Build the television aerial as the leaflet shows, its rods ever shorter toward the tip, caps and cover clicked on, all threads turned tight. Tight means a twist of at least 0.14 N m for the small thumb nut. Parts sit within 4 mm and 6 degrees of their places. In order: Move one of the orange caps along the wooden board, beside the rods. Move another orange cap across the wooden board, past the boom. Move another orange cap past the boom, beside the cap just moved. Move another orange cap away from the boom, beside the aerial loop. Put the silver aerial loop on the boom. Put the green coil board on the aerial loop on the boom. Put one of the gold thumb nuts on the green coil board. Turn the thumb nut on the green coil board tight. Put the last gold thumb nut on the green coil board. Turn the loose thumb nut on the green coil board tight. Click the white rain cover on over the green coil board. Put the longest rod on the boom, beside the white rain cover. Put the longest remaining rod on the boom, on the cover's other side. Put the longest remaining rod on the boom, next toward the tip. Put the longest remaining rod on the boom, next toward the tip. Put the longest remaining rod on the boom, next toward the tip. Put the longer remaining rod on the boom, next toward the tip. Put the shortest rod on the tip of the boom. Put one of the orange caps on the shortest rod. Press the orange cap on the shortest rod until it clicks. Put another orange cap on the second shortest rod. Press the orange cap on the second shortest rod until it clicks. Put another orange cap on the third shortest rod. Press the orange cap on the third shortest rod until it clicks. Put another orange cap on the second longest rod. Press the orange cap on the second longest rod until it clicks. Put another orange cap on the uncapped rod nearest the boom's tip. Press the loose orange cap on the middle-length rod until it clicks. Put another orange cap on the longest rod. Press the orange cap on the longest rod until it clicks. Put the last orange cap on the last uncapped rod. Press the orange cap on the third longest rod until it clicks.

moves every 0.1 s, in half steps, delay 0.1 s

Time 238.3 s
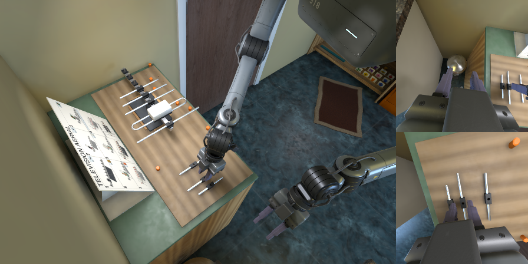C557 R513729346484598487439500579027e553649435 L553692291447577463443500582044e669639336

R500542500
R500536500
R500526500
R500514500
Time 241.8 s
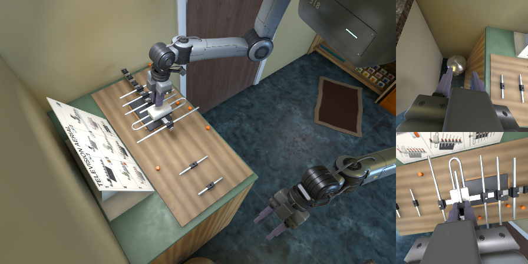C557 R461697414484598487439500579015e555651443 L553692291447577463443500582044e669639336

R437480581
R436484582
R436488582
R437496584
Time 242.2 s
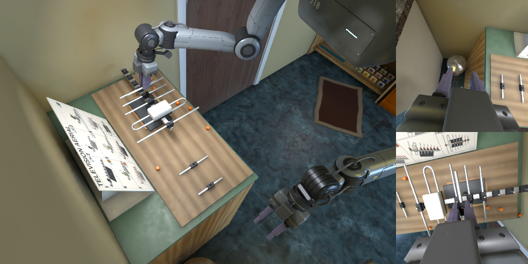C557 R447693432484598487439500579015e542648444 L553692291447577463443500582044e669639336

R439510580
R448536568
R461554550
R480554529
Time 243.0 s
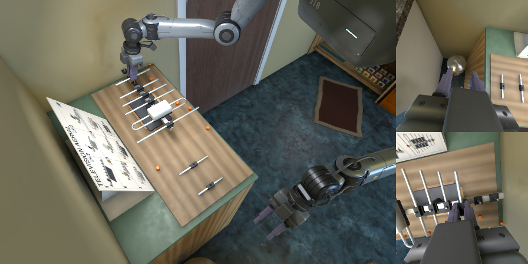C557 R433705450484598487439500579015e530643455 L553692291447577463443500582044e669639336

hold
R500506500
R500514500
R500516500
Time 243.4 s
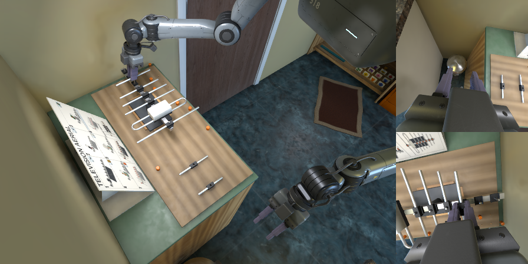C557 R433706450484598487439500579015e530643455 L553692291447577463443500582044e669639336

R500516500
R500520500
R500526500
R501524502
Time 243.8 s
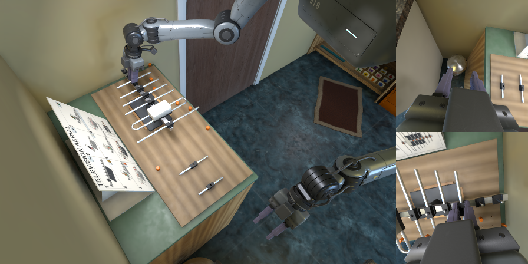C557 R433711450484598487439500579015e530643457 L553692291447577463443500582044e669639336

R500516500
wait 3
R500500500500500500510
R500500500500500500509
hold
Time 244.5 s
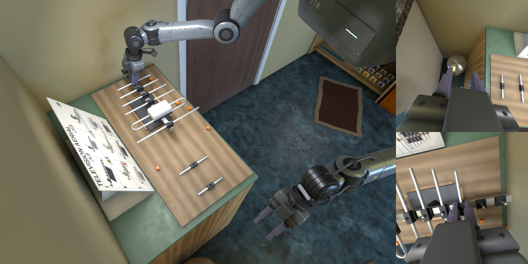C557 R433713450484598487439500579015e529643457 L553692291447577463443500582044e669639336

hold
hold
hold
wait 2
R500482500
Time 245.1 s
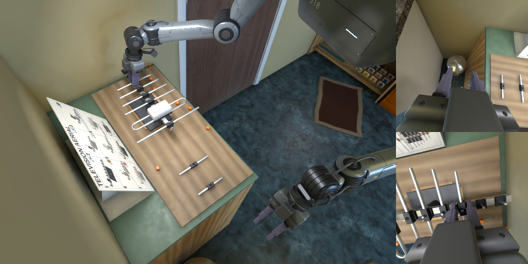C557 R433713450484598487439500579024e529643457 L553692291447577463443500582044e669639336

R502464499
R509446488
R523438472501500497503
R541450449502500496500
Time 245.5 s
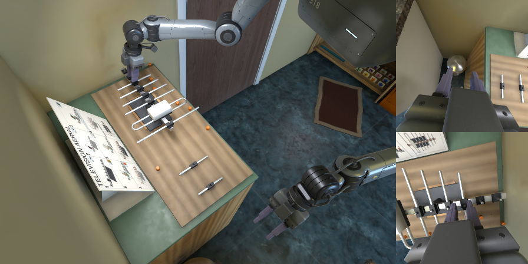C557 R435702447484598488439500579024e533644453 L553692291447577463443500582044e669639336

R557468429504498495500
R566486417504498495500
R567498414504500495500
R568504416503500493500
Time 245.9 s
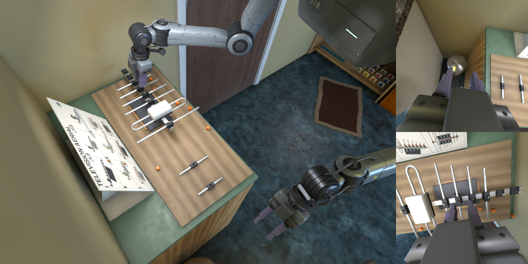C557 R449698430487599491439499579027e544648446 L553692291447577463443500582044e669639336

R568508416501500494500
R568510416502500496500
R568510416504500495500
R565508415503500493500
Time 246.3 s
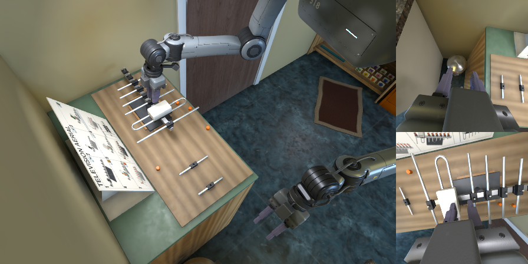C557 R464699412491599493439499579027e553651445 L553692291448577463443500582044e669639336

R565508415501500494500
R568510416502500496500
R566508417504500495500
R564508418504500495500
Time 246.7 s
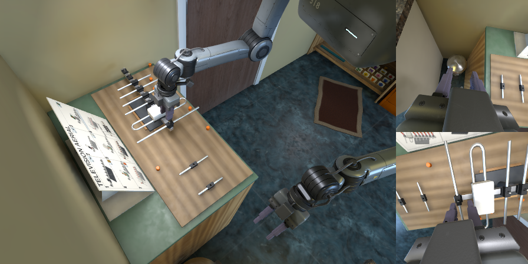C557 R479701393494600496439500579027e557651444 L554692291448577463443500582044e669639336

R565510415501500494500
R567518418501500494500
R565524419504498495500
R559538424504498495500
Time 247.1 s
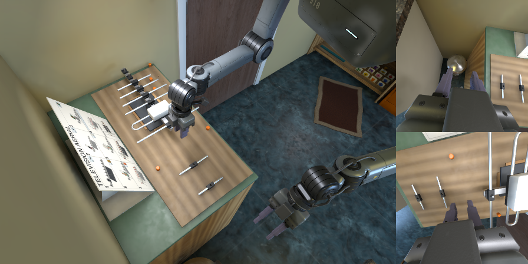C557 R493705375498600499438500579027e557651441 L553692291448577463443500582044e669639336

R553554430
R543574448501500497500
R530582465
R514568482499500498500
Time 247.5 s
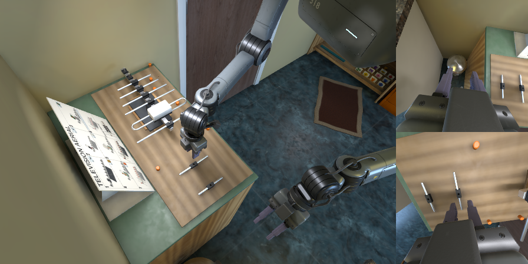C557 R503720363500600500438500579027e554649435 L553692291447577463443500582044e669639336

R504544495
R500522500
hold
hold
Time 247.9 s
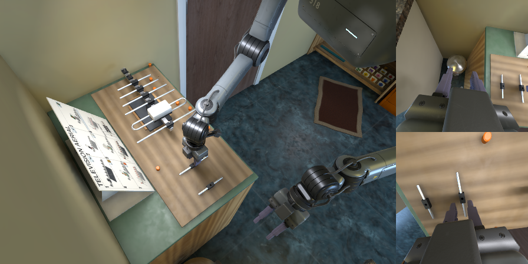C557 R503727362500600500438500579027e553649434 L553692291447577463443500582044e669639336

hold
R498512501
R498526501e483494496
R497536499500502500500e481494493
R498542501
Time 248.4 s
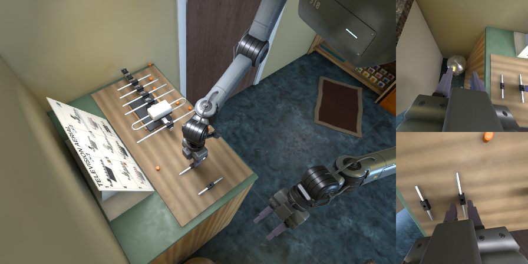C557 R503730362500600500438500579027e550648433 L553692291447577463443500582044e669639336

R500538500
R500528500
R500514500
hold
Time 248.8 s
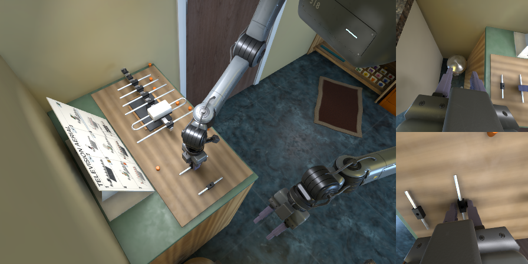C557 R503738362500600500439500579027e548647431 L553692291447577463443500582044e669639336

hold
R500500500500500500473
hold
hold
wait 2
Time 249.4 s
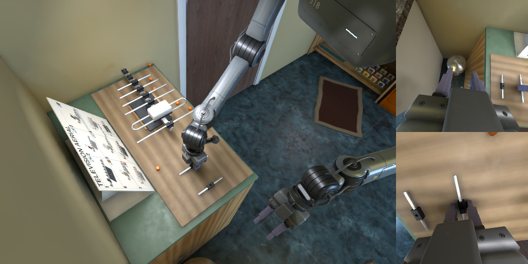C557 R503738362500600500439500579016e548647431 L553692291447577463443500582044e669639336

R500502500
hold
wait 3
R500484500
R500462500
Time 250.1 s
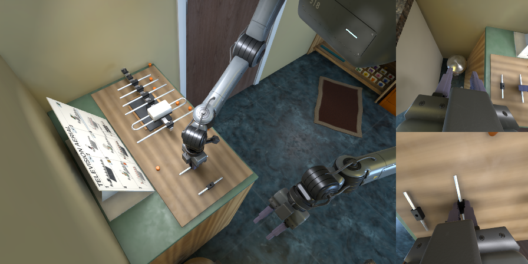C557 R503736362500600500439500579015e549647432 L553692291447577463443500582044e669639336

R498432501
R496408505
R486398516
R478402530
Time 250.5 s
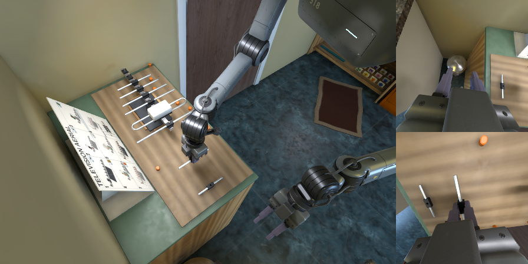C557 R502718363500600499439501579015e554649436 L553692291447577463443500582044e669639336

R466412547
R454428562
R442450574
R436468582
